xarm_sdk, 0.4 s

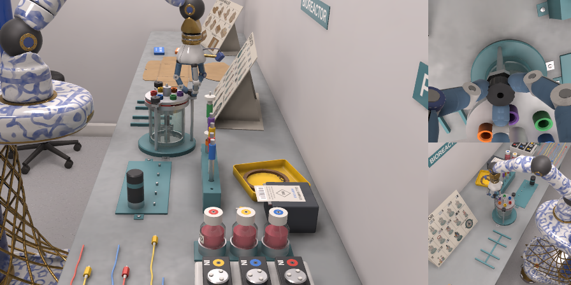R 515 151 189, 0 0 -100, -62 -78 0, 20, tips 0 -19 145, 21 6 146, -10 7 144. Base. Camera 705 -1297 668, -7 91 -41, 100 9 3
arm.set_servo_cartesian([515.5, 150.7, 189.2, 179.8, 0.1, -38.6])
arm.set_gripper_position(118)
arm.move_thumb(0.0, -18.9, 145.1)
arm.move_index(21.4, 5.5, 145.8)
arm.move_middle(-10.1, 7.4, 144.3)
base.move(0.0, 0.0, 0.0)

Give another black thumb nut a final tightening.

arm.set_servo_cartesian([516.3, 149.7, 189.0, 179.8, 0.2, -49.1])
arm.set_gripper_position(24)
arm.move_thumb(2.0, 8.8, 127.4)
arm.move_index(-14.7, -8.3, 121.8)
arm.move_middle(8.0, -11.5, 128.3)
base.move(-0.1, 0.0, 0.0)
